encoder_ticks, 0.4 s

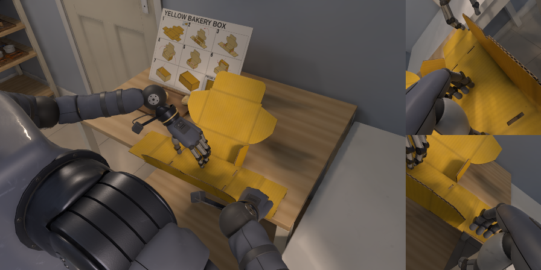R joints 2 58 -42 128 4 -54 66, 412 -213 802, 14 12 -98, 99 7 15, 48, tips 15 15 124, 21 79 126, 4 78 125, -12 79 122, -28 81 109. L joints 44 27 -59 87 74 -61 -53, 509 36 796, 13 -2 -99, 4 100 -1, 80, tips 13 0 124, 21 -97 125, 4 -93 125, -12 -89 121, -28 -91 109. Torso joints 703. Base. Camera -24 -417 1500, 60 45 -66, 56 -82 -5
2073,2711,1573,3509,2096,1439,2795,48,15,15,124,21,79,126,4,78,125,-12,79,122,-28,81,109,2545,2361,1372,3037,2889,1351,1442,80,13,0,124,21,-97,125,4,-93,125,-12,-89,121,-28,-91,109,703,0,0,2048

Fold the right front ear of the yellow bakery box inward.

1957,2591,1513,3551,1784,1307,2843,49,15,15,124,21,78,126,4,78,125,-13,79,122,-27,81,109,2541,2355,1365,3020,2882,1353,1435,79,15,1,124,21,-93,125,4,-93,125,-12,-89,121,-27,-91,109,701,0,0,2048
